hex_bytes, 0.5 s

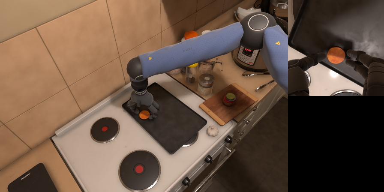R -84 898 646, 0 100 0, 95 0 -32, 58, tips 0 -41 167, 15 40 168, -15 40 167. Base. Camera 1836, -7 76 65, 100 10 0

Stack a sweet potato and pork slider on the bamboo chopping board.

8007FC86B8008008009ED800800800800800800800800800800800800
